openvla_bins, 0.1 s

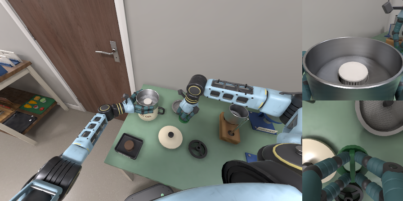R 182 83 639, 0 65 76, 89 -34 29, 2, tips 19 -9 130, 19 9 130, -19 9 130, -19 -9 130. L -28 1 675, 89 -28 35, 44 68 -59, 112, tips 19 72 127, 19 -69 129, -19 -69 129, -19 71 128. Base. Head -19 49. Camera 636, 0 -65 -76

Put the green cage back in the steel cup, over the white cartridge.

121 121 125 128 108 105 0 128 128 128 128 128 128 128 128 128 128 128 128 128 128 128 128 128 128 250 128 128 128 128 128 128 128 128 128 128 128 128 128 128 128 128 128
